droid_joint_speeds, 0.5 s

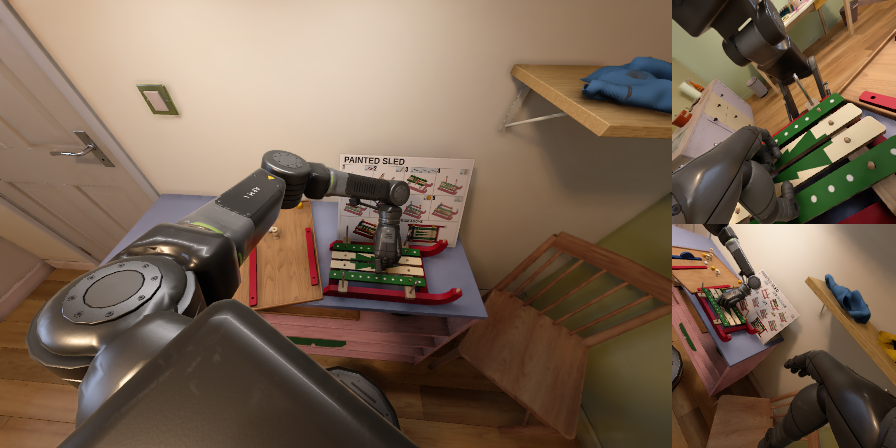R joints 73 59 -30 78 95 -102 -36, 471 -401 410, 0 0 -100, 57 82 0, 96, tips 15 -12 123, 21 106 124, 4 106 125, -13 107 122, -28 104 102. L joints 76 26 -102 64 120 -85 -119, 430 147 60, -1 2 -100, 87 49 0, 20, tips 16 -23 106, 17 -71 107, 6 -44 74, -10 -40 66, -21 -40 59. Torso joints 370. Base. Head 34 49. Camera 57 42 659, 54 37 -75, 57 -82 0

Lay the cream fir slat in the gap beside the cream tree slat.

[0.00, 0.00, 0.00, 0.01, 0.00, 0.00, 0.00, 0.00, 0.000, 0.000, 0.000, 0.000, 0.000, 0.000, 0.000, 0.000, 0.000, 0.000, 0.000, 0.000, 0.000, 0.000, 0.000, 0.07, 0.06, 0.03, 0.11, 0.01, -0.04, 0.08, 0.79, 0.000, 0.000, 0.000, -0.001, 0.002, 0.002, 0.000, 0.000, 0.000, 0.000, 0.000, 0.000, 0.000, 0.000, 0.000, 0.000, 0.000, 0.000, 0.000, 0.00, 0.00]
